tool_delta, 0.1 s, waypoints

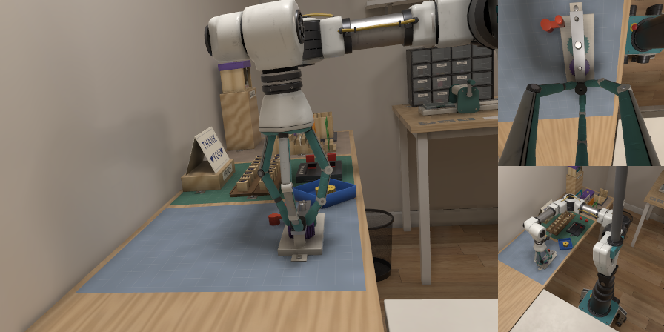R 46 258 665, 1 100 -1, 71 -2 -70, 20, tips 0 -17 199, 15 6 199, -12 11 199. Camera 311, -3 23 97, 99 12 0

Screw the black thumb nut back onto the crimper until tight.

R500499499500500500486t500513496i478499493m512482493
